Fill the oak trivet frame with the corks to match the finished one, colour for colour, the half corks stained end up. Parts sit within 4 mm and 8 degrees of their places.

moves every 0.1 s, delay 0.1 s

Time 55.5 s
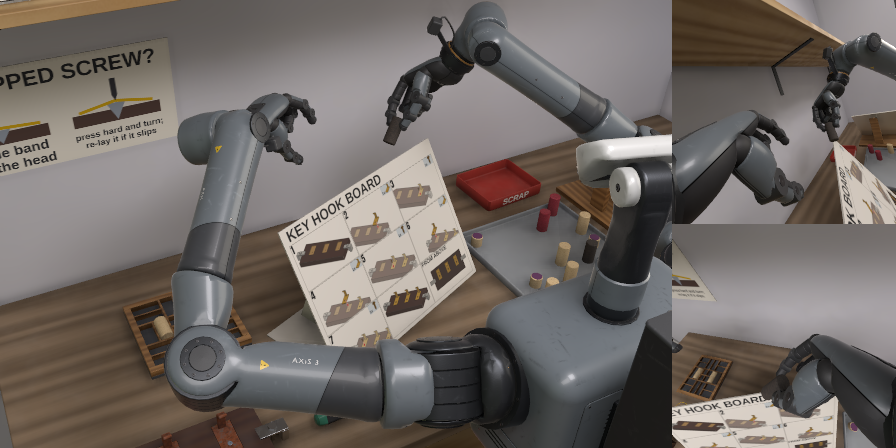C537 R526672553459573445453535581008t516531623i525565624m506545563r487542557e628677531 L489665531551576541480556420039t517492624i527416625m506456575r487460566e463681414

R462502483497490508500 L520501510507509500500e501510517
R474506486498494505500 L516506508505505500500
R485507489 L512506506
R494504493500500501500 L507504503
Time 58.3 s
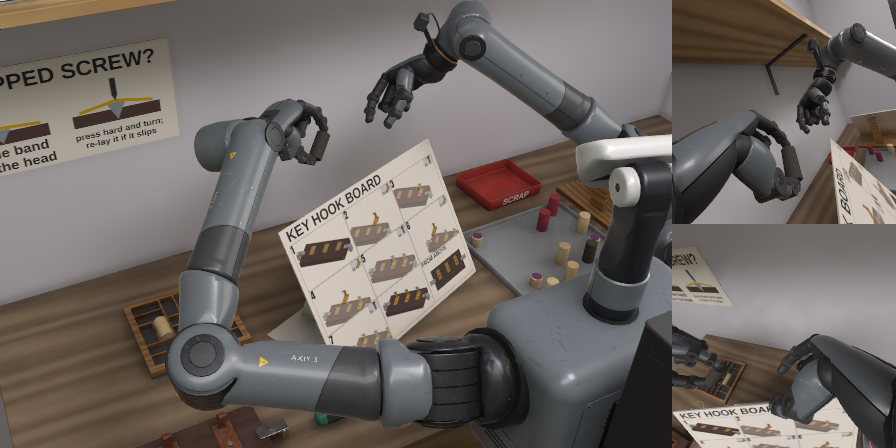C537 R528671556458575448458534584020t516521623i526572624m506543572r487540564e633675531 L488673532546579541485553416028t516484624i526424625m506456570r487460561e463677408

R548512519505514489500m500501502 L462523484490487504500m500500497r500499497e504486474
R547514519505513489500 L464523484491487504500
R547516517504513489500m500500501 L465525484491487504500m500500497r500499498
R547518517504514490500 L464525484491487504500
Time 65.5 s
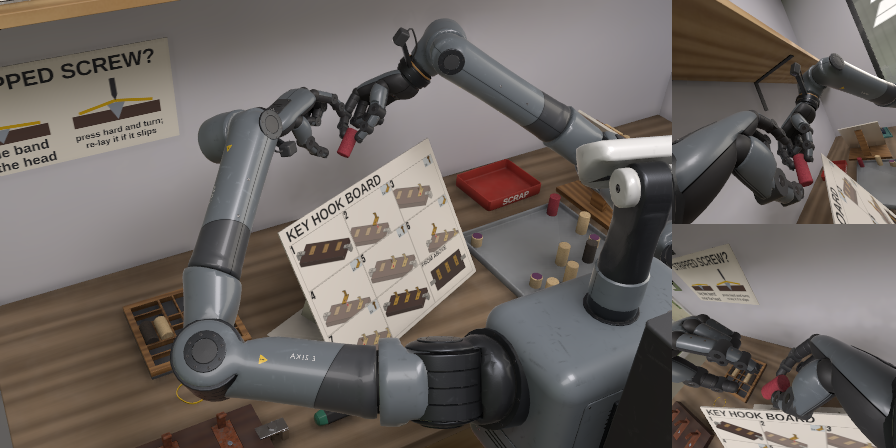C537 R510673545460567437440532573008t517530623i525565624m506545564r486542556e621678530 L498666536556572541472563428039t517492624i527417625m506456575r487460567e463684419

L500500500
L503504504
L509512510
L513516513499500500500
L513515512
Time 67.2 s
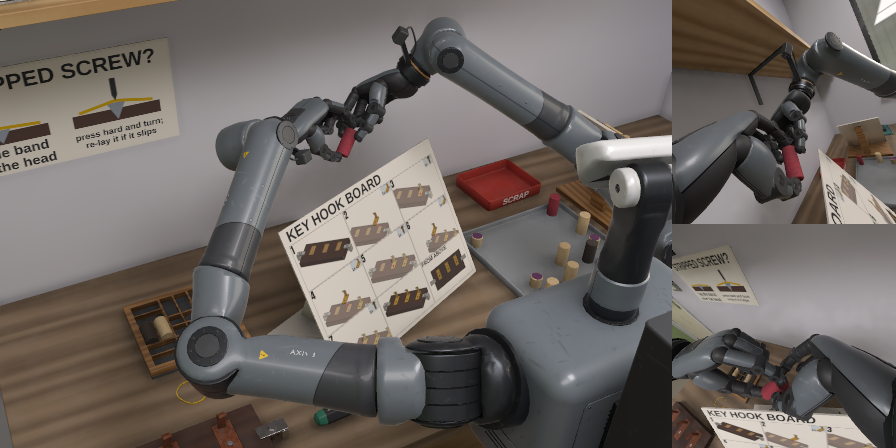C537 R510672545460567437440533573011t517528623i525567624m506545564r486542556e620678530 L503674541556572541472562427029t517485623i526424625m506456574r487460566e464687423

R520493508504496500500i500502500 L485492489499501503500t501489499m500500497r500500497
R530496506507491500500t500496500m500499504r500499504 L477495484497503507500m500500497r500500497
R537503503510488500500t500496500i500502500m500500506r500498506 L470500482496505509500m500500497r500500497e500492498
R542511500511487500500m500500506r500498506 L466507484495507511500e499493500
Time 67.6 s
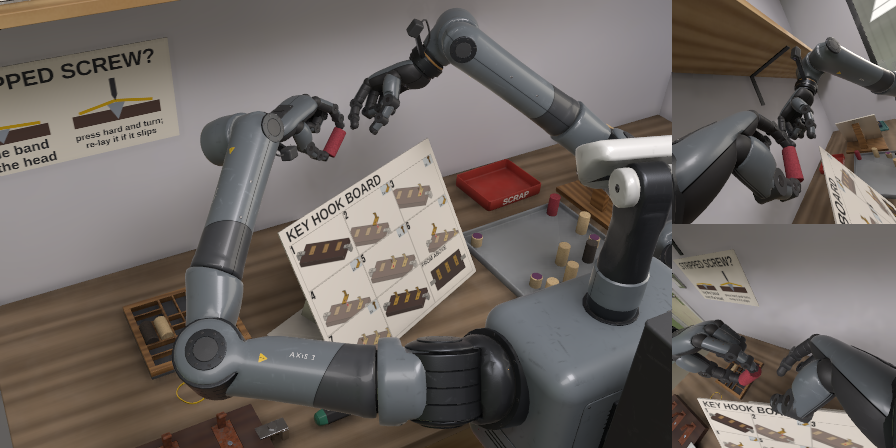C537 R518670548464570439435528571015t517525623i526569624m506544565r487542557e625677531 L496671537553576538468560426028t516486623i526426625m506456570r487460562e463685421

R544518497511486499500t500498501i500501501m500500506r500499505 L464514487495507512500t502489499m500500497r500500497e500494504
R545522496512485499500m500499505r500500504 L465518489494507511500
R544525494512485499500r500500503 L466521489494506511500t503489499m500500497r500499498
R544526492511485499500m500500502 L468524488495506512500
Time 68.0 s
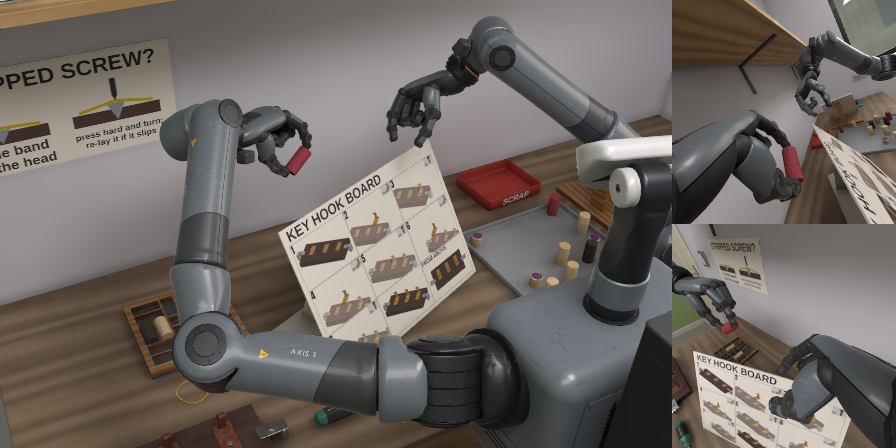C537 R539679547477582448420515559019t517522624i526571625m506544573r487540565e645686530 L479678529542587526450546426028t516486623i526426625m506456566r487460558e463683422

R545527491511485499500i500501500e543512489 L471526486495506512500
R545527491511485499500e543511486 L474527484495506511500m500499498r500499499
R545526490511485500500 L477529482495506510500
R545525489511485500500 L480531480495506510500
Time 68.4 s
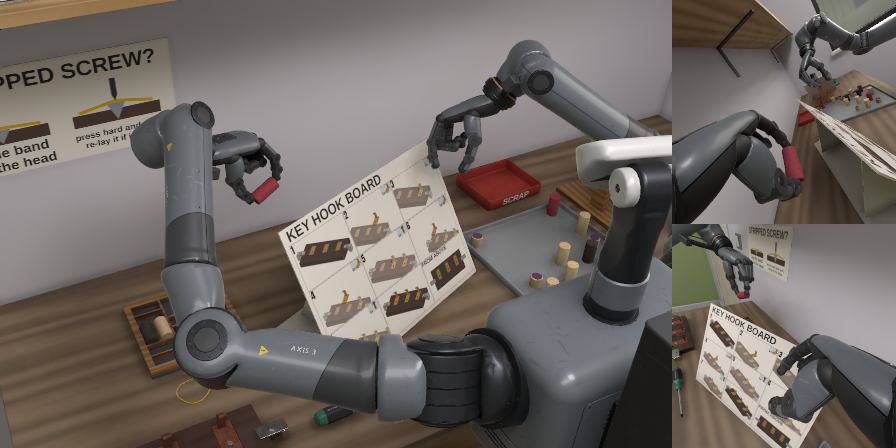C537 R559691544487590459410507542020t517522624i526572625m506544575r487540566e663691524 L466690522529594516437531429029t517486623i526426625m506456564r487458557e463683422

R545525489512485499500 L483533479495506510500
R544525489512485499500 L486533478496505510500
R544525488511486499500 L488534478496505509500
R544525487511486499500 L489535479496505508500e499501483
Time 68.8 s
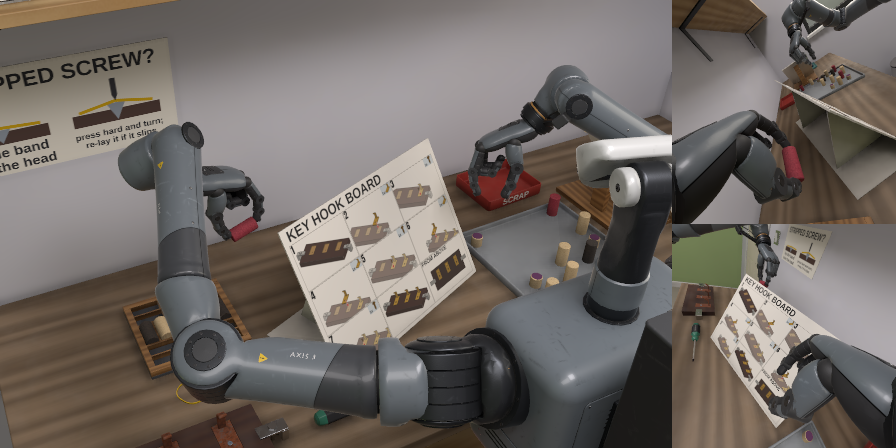C537 R576700540494596472403501525020t517522624i526572625m506544575r487540566e677694516 L459702514517598509429518432029t517486623i526426625m506455563r487458557e463685418

R543527488511485499500 L490537481496504507500
R542531489511485499500 L492538483497504507500
R539535489510486500500e525519463 L493540486497503507500
R534540490509488500500 L493540490498503506500
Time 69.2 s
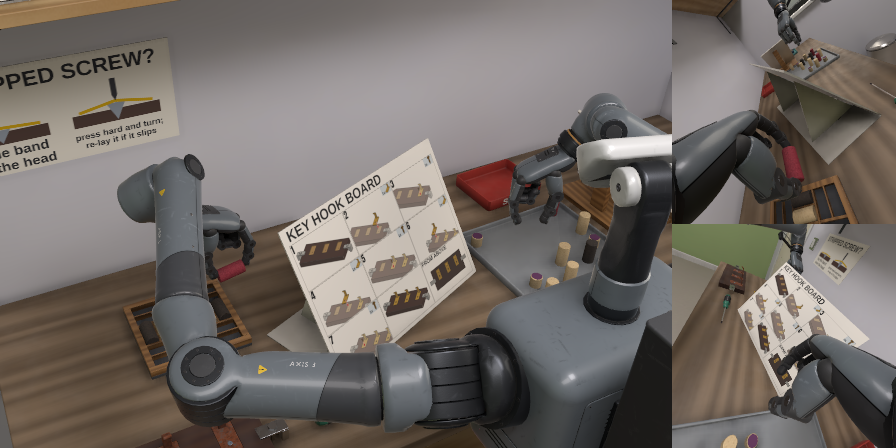C537 R597714535499600491400499501020t517522624i526572625m506544575r487540566e695698497 L454721504505600502422505437029t517486623i526426625m506455563r487458557e463687410

R526543493507491499500 L493539493498502504500
R518541495504495499500 L495536496
R510534497502498499500 L497530498e501507498
R505526499 L499522499e500503500
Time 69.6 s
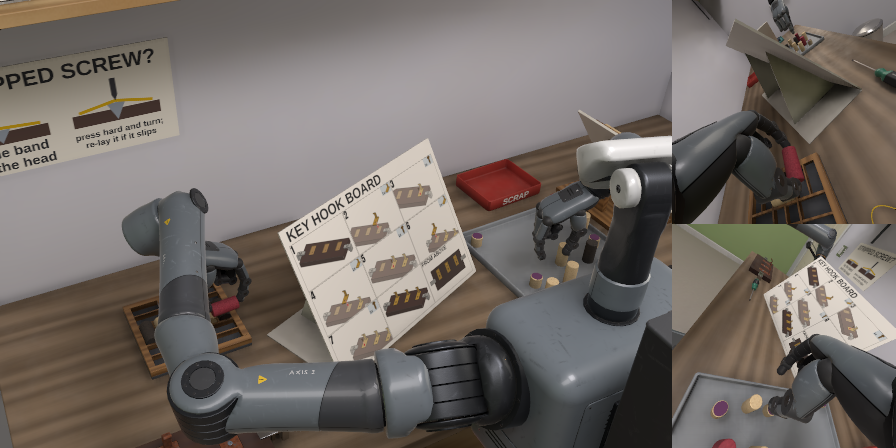C537 R607730533499600499400499490020t517522624i526572625m506544575r487540566e699706487 L452735502500600500421500439029t517486623i526426625m506455563r487458557e463691408

R502516500 L500513500
R501507500 L500505500
R500501500500500500500
hold
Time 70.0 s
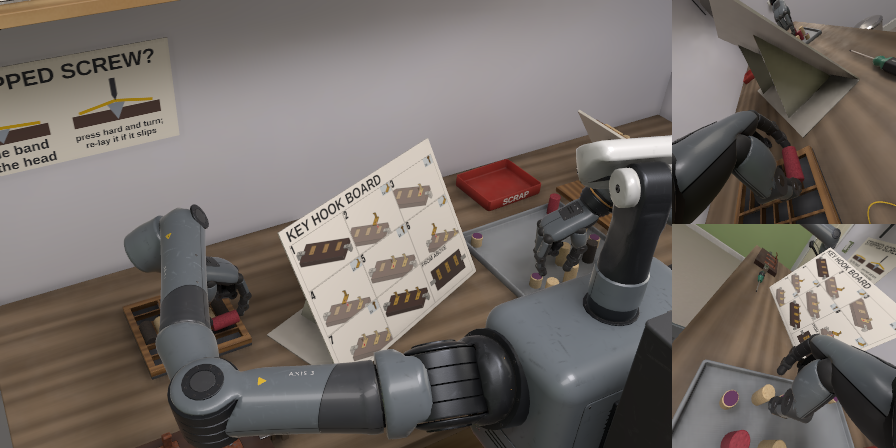C537 R608738533500600500401500490020t517522624i526572625m506544575r487540566e700708484 L452742502500600500421500439029t517486623i526426625m506455563r487458557e463692408

hold
R501510500 L501508501500502501500
R501520500 L502517501499503502500
R500521499 L502518501
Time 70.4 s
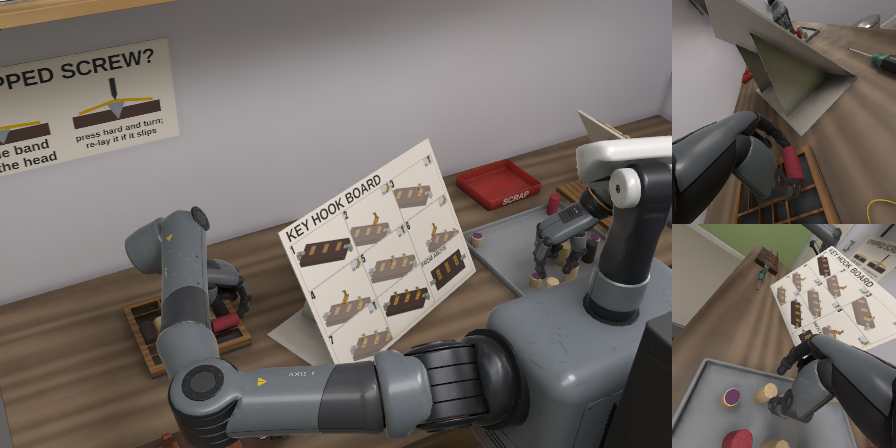C537 R608741533500600500401500490020t517522624i526572625m506544575r487540566e700708484 L452744502499600500420499440029t517486623i526426625m506455563r487458557e463693408

R500517500t500504500i500496500 L501514501
R500511500t500506500i499494500 L500510500
R500505500t500506500i500494500 L500506500t501491499i499507499r500499500
R500502500t500505500i500494500 L500504500t501497500i500502500
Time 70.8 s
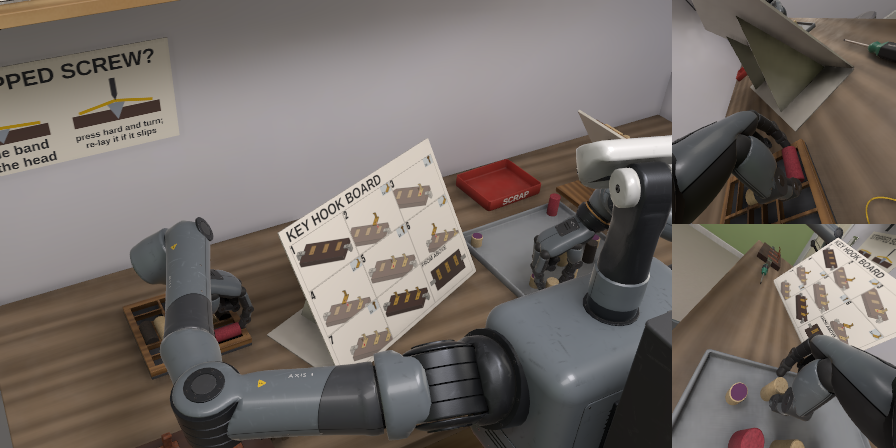C537 R608747533500600500401500490012t517527624i525566625m506544575r487540566e700710482 L452750502498600499419498441029t517486623i526426625m506455563r487458557e463696410

Rt500505500i500494500 L500503500t500501500i500499500r500501500
Rt500501499i500497499 Lt500502500i500499500r500501500
Rt501505498i500494498m500500499r500500499 L500499500t500502500i500499500
Rt501510497i499491497m500500497r500500497 L500493500t500502500i500498500
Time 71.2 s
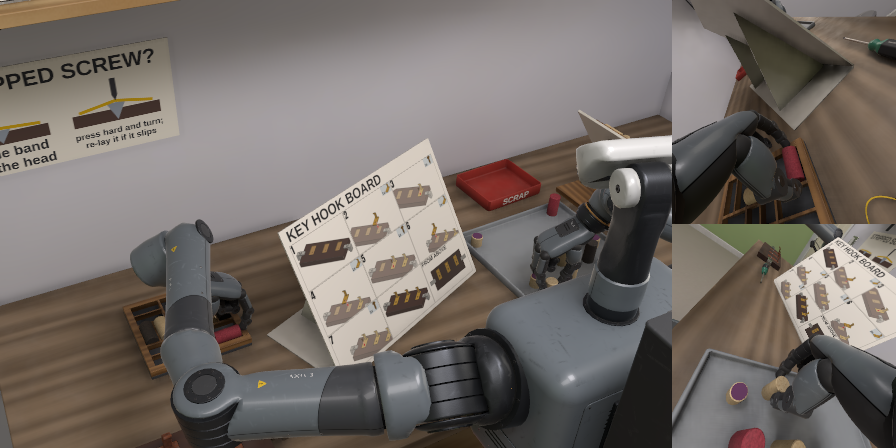C537 R608747533500600500401500490010t517528624i525564625m506544574r487540566e700710482 L452751502498600499419498441032t517488623i526424625m506455563r487458557e464696410

R500498500t501512497i499490497 L500485500t500505500i501494500m500500502r500500502
R500490500m500500497r500500497 L501476499t500504500i501494500m500500506r500501505
R500480500t502510498i499489497m500500497r500500497 L501468500500500501500t500502500m500502507r500502506
R499468500t503510498m500500497r500500497 L501463500i500498500m500501507r500501506
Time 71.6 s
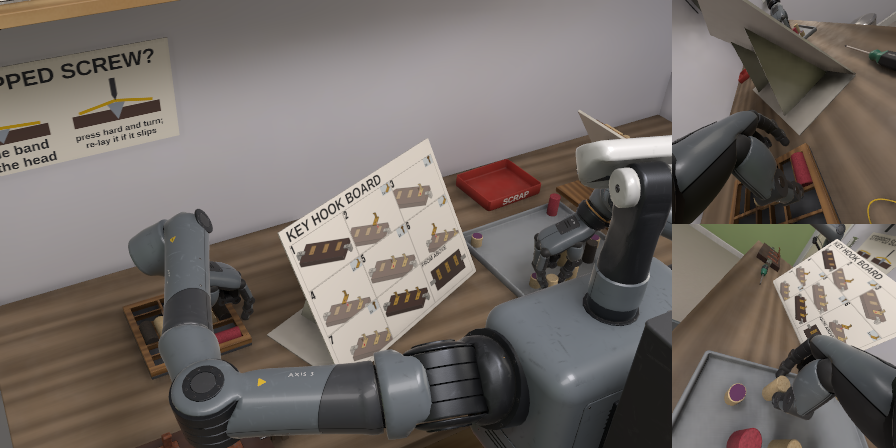C537 R608743533500600500401500490008t515529623i525563625m506544570r487540562e700709483 L452741502498600499419498441038t517492623i527418625m506456569r487460561e463693409

R497459500m500500497r500500497 L502461502m500500505r500500505
R491454502498502500500 L503461503500499498500m500499504
R484453505496504500500m500500497r500501497e492478527 L504462504501498496500e499487504
R476455508493508500500 L504462508502498495500
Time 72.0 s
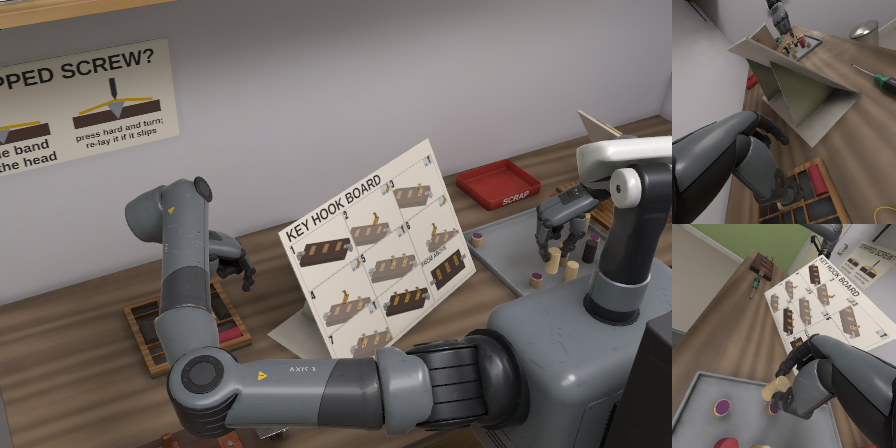C537 R604724534500600498400500493008t516529623i525563625m506544567r487540559e697703491 L454724503500600500420500440039t517492623i527417625m506456574r487460566e463687410

R470459510491511500500m500500497 L505463511503497494500
R464465511490513501500r500501499 L507465515503496493500
R460469512489514501500 L508466518503495492500
R457473512488514501500 L509468520504495491500
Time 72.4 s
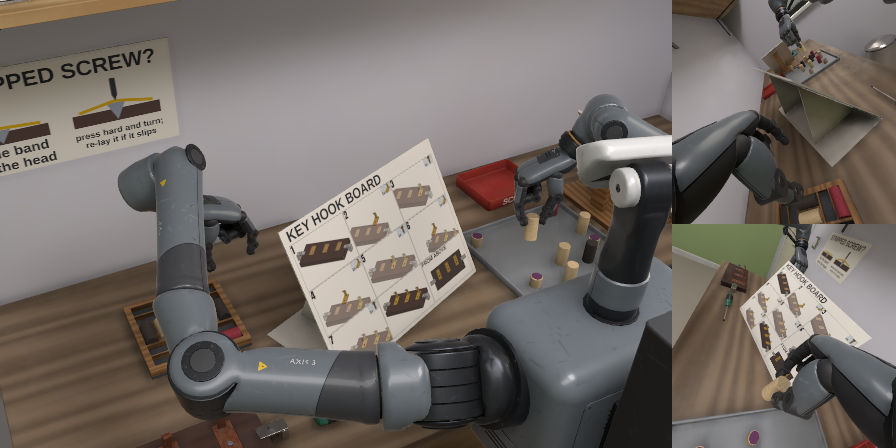C537 R592710537499599485400500508008t516529623i525563625m506544564r487542557e691694502 L456710508509600504424509436039t517492623i527417625m506456575r487460566e463685413

R456476512489514501500m500501499r500501499 L510470520504495490500
R456477512489514501500 L512470520504494490500
R456477511489515501500 L515470519505494490500
R455477510489515501500 L517470517505494490500e500495505
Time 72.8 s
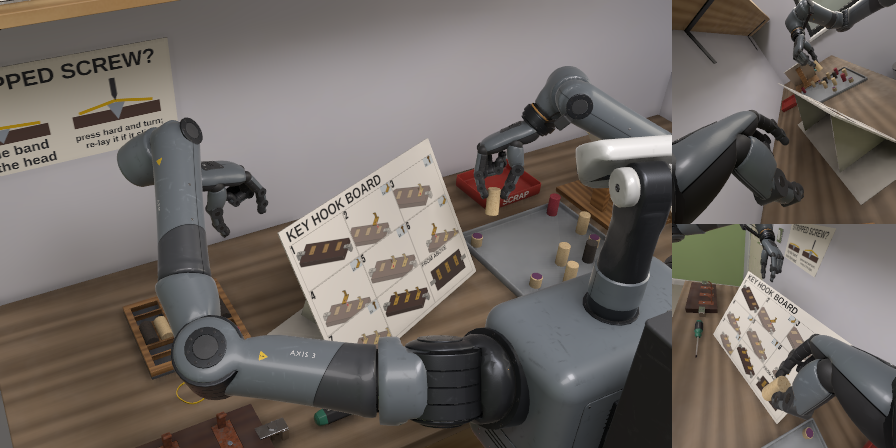C537 R570697542493594466405505531009t516529623i525563625m506545563r486543556e672691520 L462695519524596513433526431039t517492623i527417625m506456575r487460566e463684421

R455476510489514501500 L519470514505494490500
R455476510489514501500 L520470512505494490500
R455475509489515501500 L522471510505494490500
R456475508489515501500 L523471508505495490500
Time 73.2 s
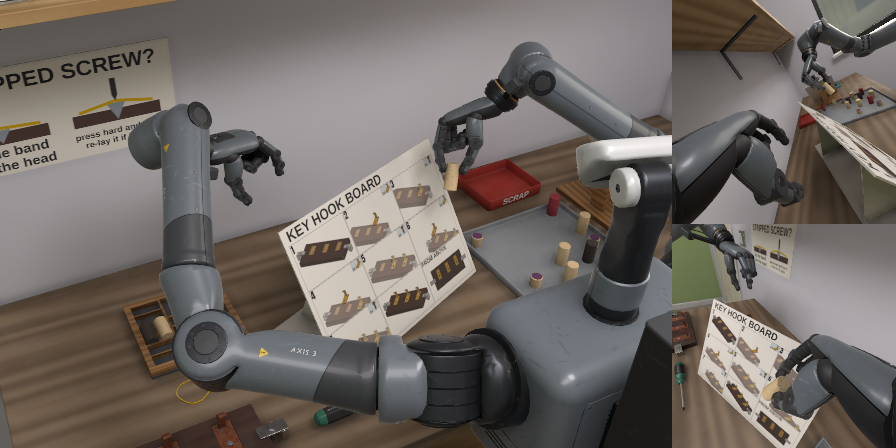C537 R553688545486588454412511547009t516529623i525563625m506545563r486543556e658688527 L470684524535591521442538428039t517492623i527417625m506456575r487460566e463683422

R456475508489514501500 L524471506504495490500
R455476507489514501500 L526472506504494490500
R455478505489515501500 L527474506505494490500e499496491
R456482503489515501500 L528477508505494490500
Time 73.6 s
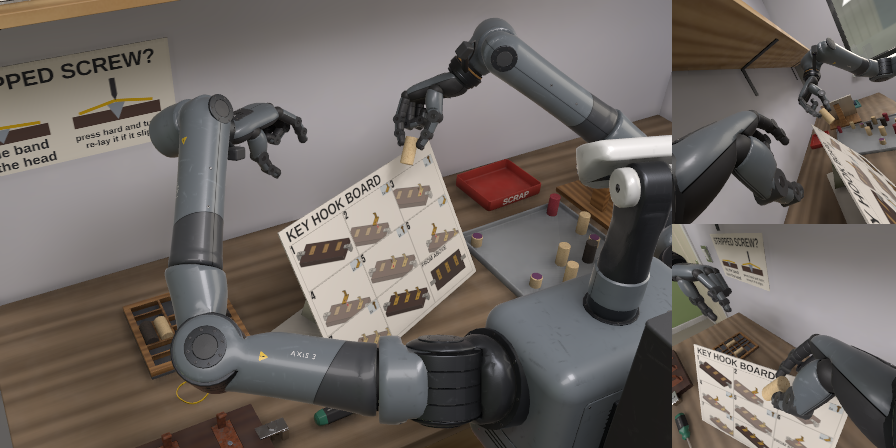C537 R532675548473578443426521564009t516529623i525563625m506545563r486543556e636680531 L483670528547583531457552426039t517492623i527417625m506456575r487460566e463682419

R457486501489514501500t504510497i499489496 L529481510505494489500
R461495499490513501500 L527491513505495490500
R466502497491511501500 L523500514504496492500
R475507494495507501500 L517506512502497495500
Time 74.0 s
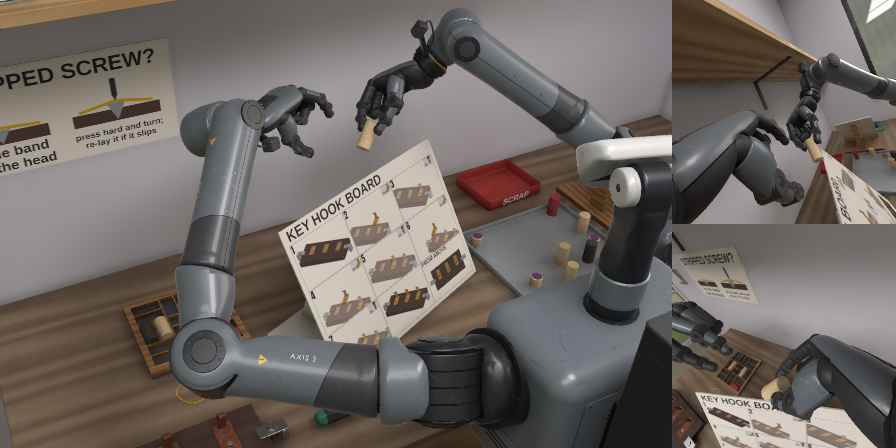C537 R516671547463569438437530572009t517529623i525563625m506545563r486543556e625676531 L494664533554574539469561427039t517492623i527417625m506456575r487460566e463682418

R485507492498503501500 L512506508501499498500
R493505494 L507504504
hold
hold
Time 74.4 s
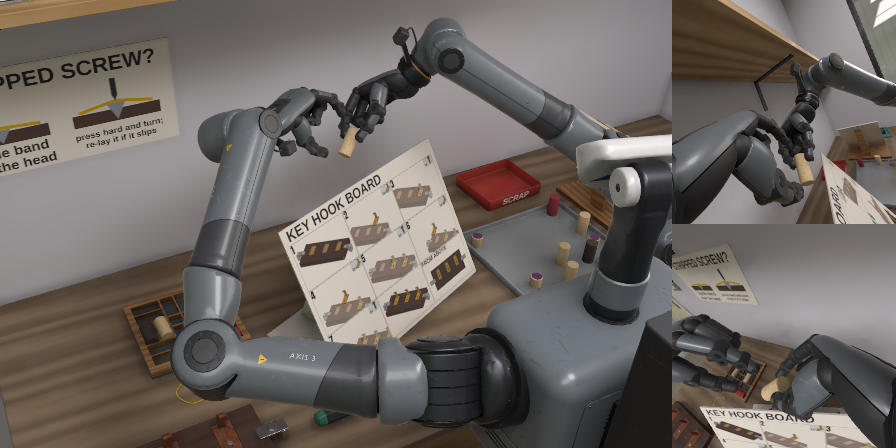C537 R510673545460567437440532573009t517528623i525563625m506545563r486543556e621677530 L498666536556572541472563427039t517492623i527417625m506456575r487460566e463685419

hold
hold
L506508506
L513515511e501504507
L515517512e501504506
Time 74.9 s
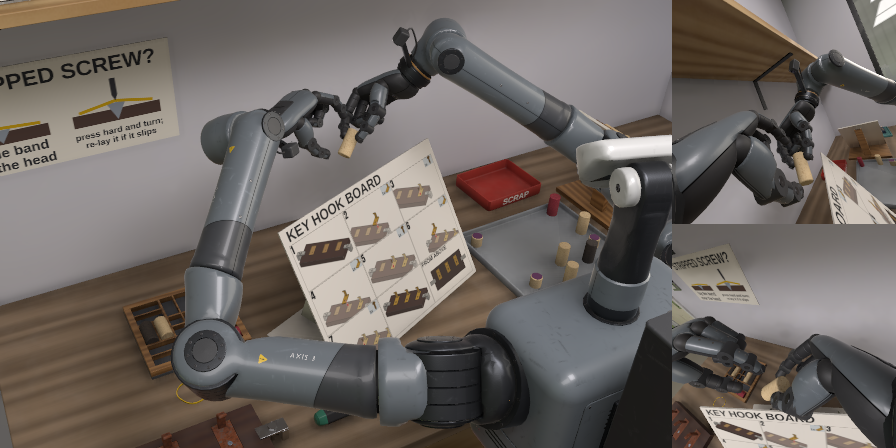C537 R510673545460567438440532573009t517528623i525563625m506545563r486543556e621678530 L500670539556572541472563427039t517492623i527417625m506456575r487460566e463686421

L512514510t500498500i500503500e501504505
L508509505t500496500i499505500e501503504
L504504502t500496500e500500501
L501501501t500497500i500505500
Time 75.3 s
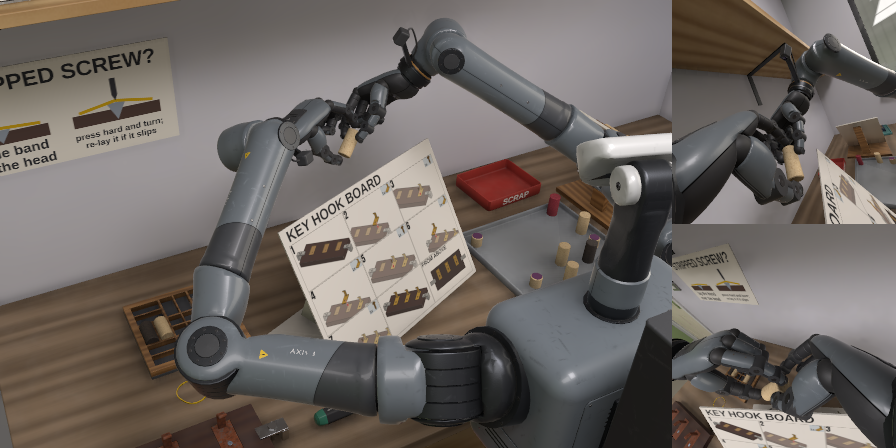C537 R510673545460567438440532573009t517528623i525563625m506545563r486543556e621677530 L504674541556572541472563427034t517488623i526421625m506456575r487460566e464686422

Lt500497500i500505500
Lt500497500i500505500
Rt501508499i499492498 L500500499t500496500i500499500
R500499499t501503499i500497499 L499499499t500501500i500501500
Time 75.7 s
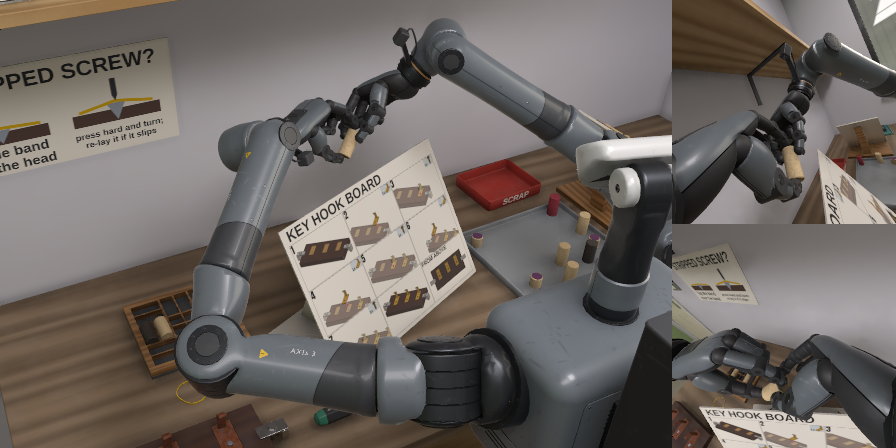C537 R510673545460567437440532573009t517528623i525563625m506545563r486543556e621678530 L504674542556572541472563427030t517486624i526423625m506456575r487460566e464686422

R499498499t500499500i500501500 L499498499t500497500i499505499
R499497500i500501500 L498497498t500493499i499510498m500500497r500500498
R500496501t500498500i500502500 L497497497t501489499i499511498r500500497
R507493505t500498500i500502500 L493494495m500500497r500500497
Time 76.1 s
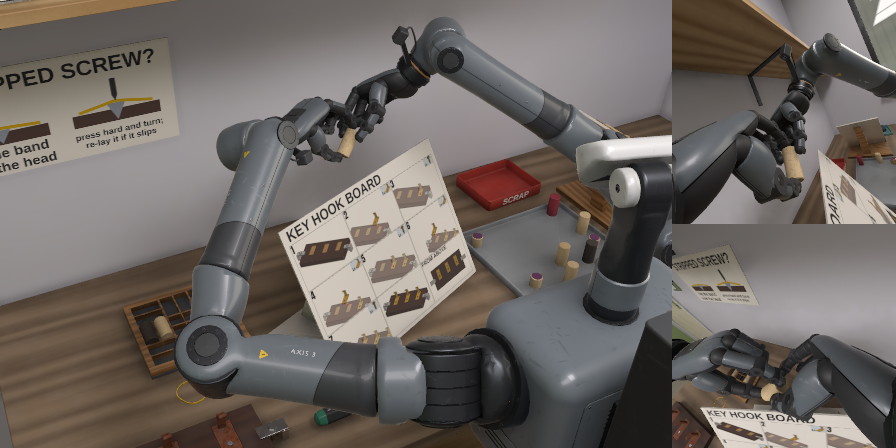C537 R510673545460567437440532573012t517526624i525565625m506545563r486543556e621677530 L503673541556572541472563427028t516485623i526425624m506456573r487460565e463686422

R515491508502498500500t500495500i500506500m500500502r500499502 L487492491500501501500t501489499i499511499m500500497r500500497
R527493509505495499500m500499506r500499505e518495502 L479493485499503504500m500500497r500500497
R538498508508491499500m500498507r500499505 L471497480497504507500t502489499m500500497r500500497
R546503506510489499500m500499507r500499505 L466502477496505509500
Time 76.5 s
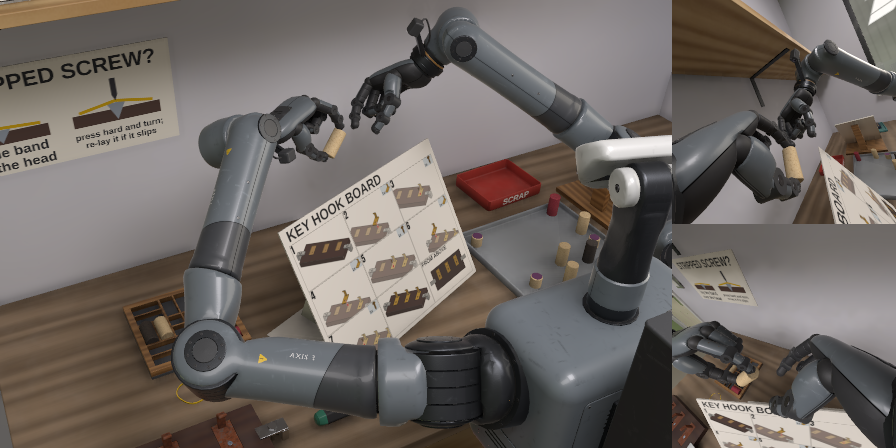C537 R518670548463570439437529572019t517522623i526570625m506544567r487542559e624676530 L496671536554575539468561428028t515485623i526425625m506456569r487460561e463685420

R549507504511489499500i500501500m500500505r500499505 L464507476495505510500m500500497r500499497
R550510502512488498500m500501504r500499505 L464511476495505510500e498493492
R550513500511488498500 L464514476495506510500m500500497r500499498e500494493
R549515498511488498500 L464517476496506510500e499495494
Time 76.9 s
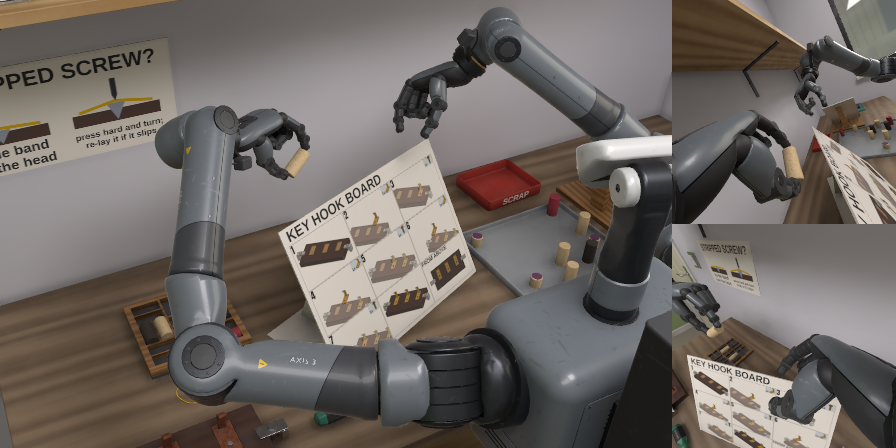C537 R540674550474581447426518564020t517521623i526571625m506544574r487540566e640679531 L480675525545584530455551427028t516485624i526425625m506456566r487459558e463683416

R548516498511489498500 L465519477496506510500m500499498r500499499
R548518497510489498500 L466521477495505510500
R548520497510489498500 L467522478495505509500
R547521497510488498500 L467524479495505509500
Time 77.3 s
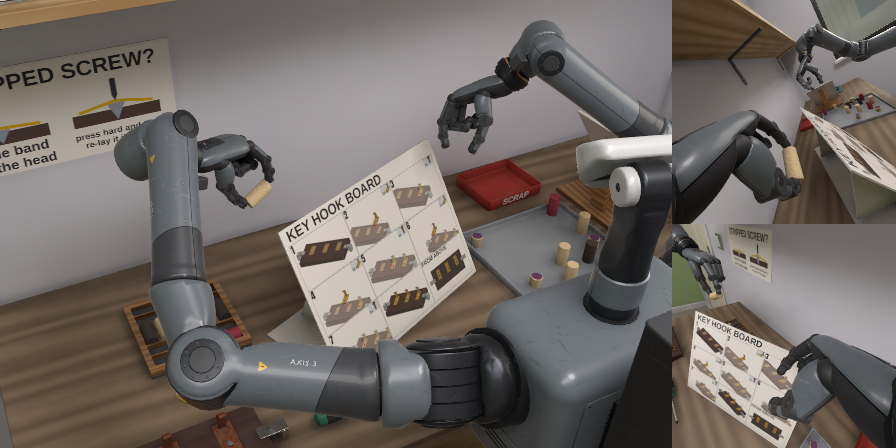C537 R564683550485590459415509553020t517521623i526571625m506544575r487540566e663685525 L463685513533592520441537428029t516485624i526425625m506455564r486458557e463682413

R546522496510488498500 L468525479495505509500
R546524496510489498500 L469527480496505509500
R545525495510490499500e541501470 L470528480496505509500
R544526495510490499500 L471530480496505509500
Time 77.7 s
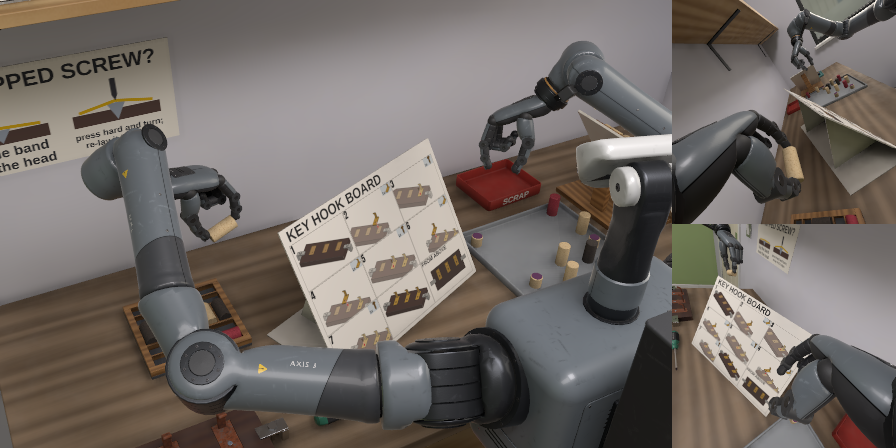C537 R584693549492596472408503539020t517521623i526571625m506544575r487540566e681687514 L449697504522597512432525431029t516485624i526425625m506455564r486457557e463683412

R544528495509489498500 L473532481496505509500e499500497
R542530495509490498500 L474534483496505509500
R540532495509490498500 L474534484496504508500
R539535495509490498500 L477537485496504507500
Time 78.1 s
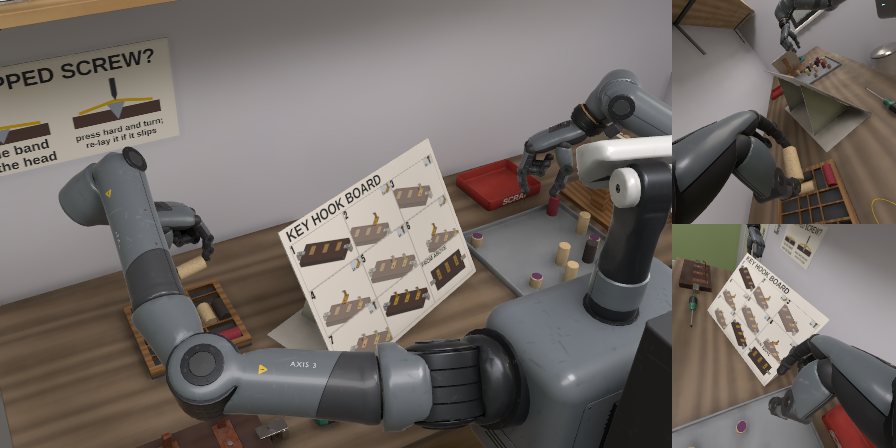C537 R602706547497599486403500525020t517521623i526571625m506544575r487540566e695688499 L437711496511599506425512435029t516485624i526425625m506455564r486457557e463685412

R537538496508491498500 L479539486496504507500
R533541496507492498500 L482541488497503507500
R529543496507493499500 L485542490498503506500
R522541497505495499500 L489540492
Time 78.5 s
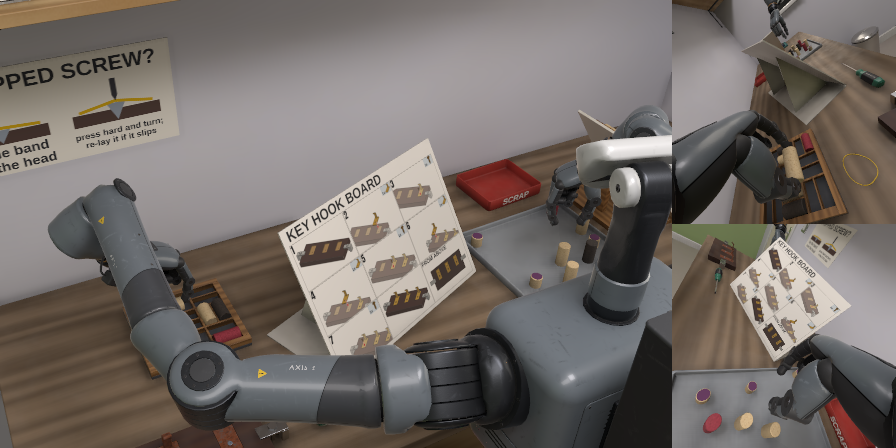C537 R616721546499600496401500514020t517521623i526571625m506544575r487540566e700697489 L429727490503600501421503439029t516485624i526425625m506455564r486457557e463688412

R515537498502497499500 L493535495499500502500
R508530499 L496527498
R504521500 L498518500
R501511500 L500509500e500500500
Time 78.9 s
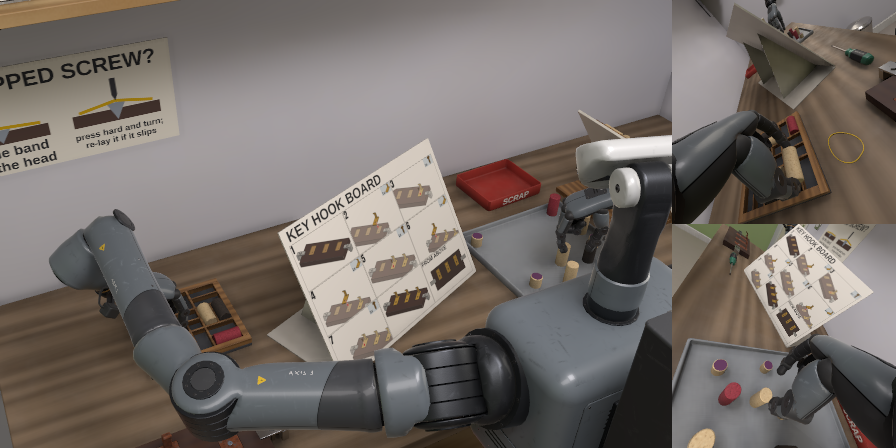C537 R621736546500600500401500510020t517521623i526571625m506544575r487540566e702707480 L426741488500600500420500439029t516485624i526425625m506455564r486457557e463694412

hold
hold
Lt503489499
R500501500 L500502500
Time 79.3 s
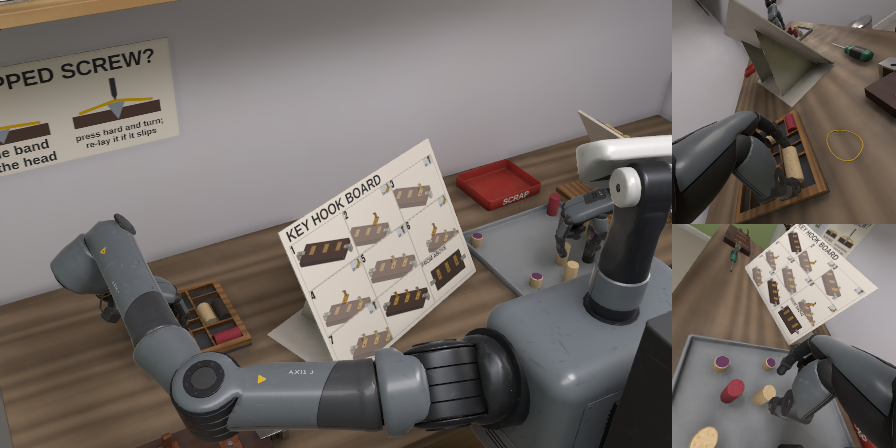C537 R621737545500600500401500511020t517521623i526571625m506544575r487540566e702707480 L426742488500600500421500439029t516485624i526425625m506455564r486457557e463693412

R500510501 L501509500
R500520501 L502516500500499501500
R500522501 L502517500
R500518500t500503500i500496500 L501514500
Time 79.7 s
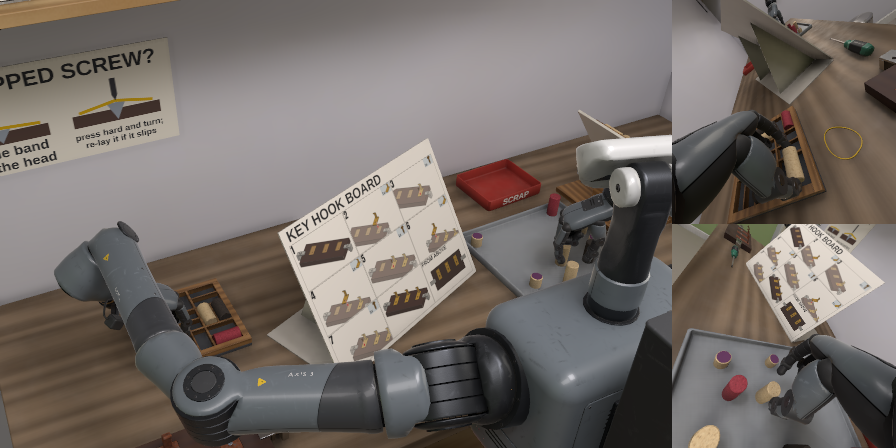C537 R621744546500600499401500511020t517521623i526571625m506544575r487540566e702708479 L427747488499600500421499439029t517485624i526425625m506455564r486457557e463695411

R501511500t500505500i499494500 L500510500
R500505499t500505500i499494500 L500506500t501492499i499508498
R500501500t500504500i499494500 L500504500t501497500i500503500
R500500500t500504500i499494500 Lt500501500i500499500
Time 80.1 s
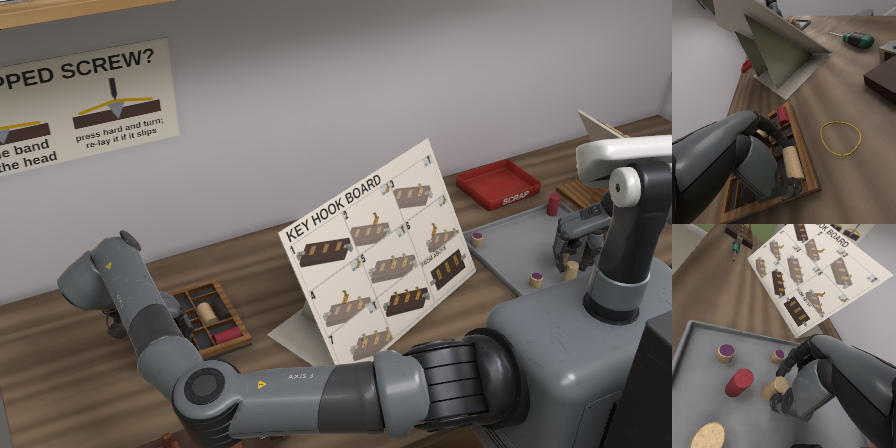C537 R621747546500600499401500511012t517526623i525565625m506544575r487540566e702709478 L427750488499600500421499439029t517485624i526425625m506455564r486457557e464697411

Rt500504500 L500501500t500501500i500499500
Rt501503499i500496498 L500499500t500502500i500498500
Rt501506498i499492497m500500498r500500498 L500493500t500502500i500498500
R500499500t501510497i499489496m500500497r500500497 L500484500t500505500i501493500m500501502r500501501
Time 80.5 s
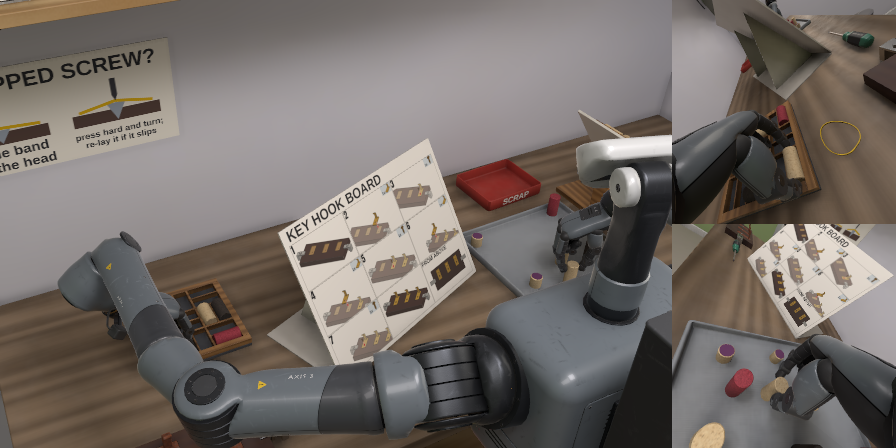C537 R621747546500600500401500511010t517527624i525563625m506544575r487540566e702709478 L427751488499600500421499439032t517488624i526423625m506455564r486457557e464697411

R500491500i499490497m500500497r500500497 L500474500m500501505r500501505
R500480500t501511498i499490497m500500497r500500497 L501466500t500502500m500500506r500501505
R499469500t502510498m500500497r500500497 L503460501m500500506r500501506
R497460500m500500497r500500497 L504459502m500500505r500501505e498483500
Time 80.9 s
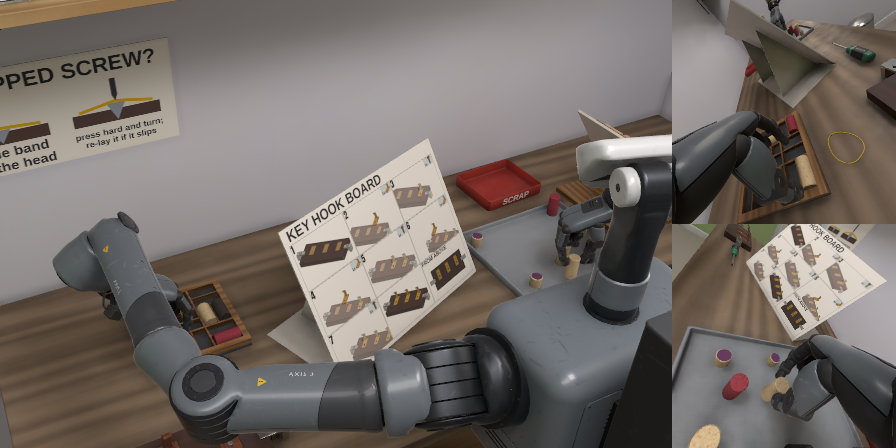C537 R621739546500600500401500511009t515528623i525562625m506544570r487540562e702707479 L428736489499600500421499439039t517491624i527416625m506456570r487459562e463692410

R491455501499501500500e499482516 L507458505500499498500m500501504r500501504e499483501
R484453502497503500500t503510498m500500497r500501497 L511460507501498496500m500500503
R477455504494506500500 L514462510502497495500m500500502
R471458504493508501500m500500497r500501498 L517464511502497495500
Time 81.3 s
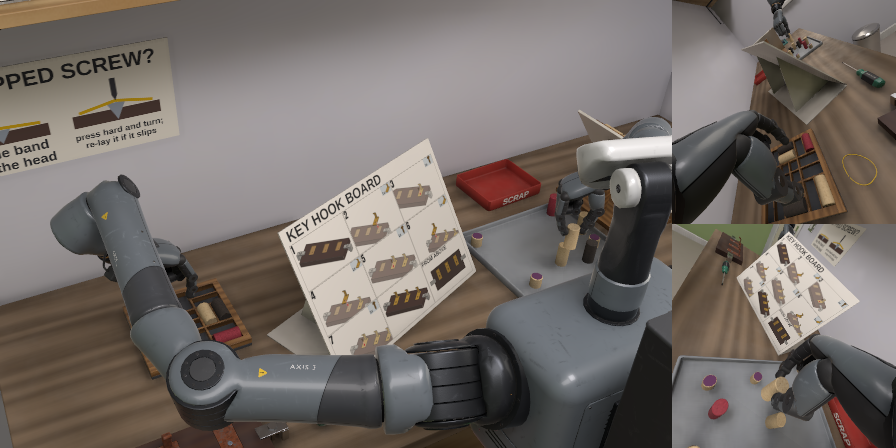C537 R616722546500600497401500514009t516528623i525562625m506544567r487541559e701701485 L431721491502600501422503437039t517491624i527416625m506456574r487460566e463687410

R466462504492508502500 L520466513502497495500
R464464505491509502500m500501498r500501499 L522467515503497494500
R462467506491510502500 L523469516503497493500
R460469505491510502500 L524471516503497493500
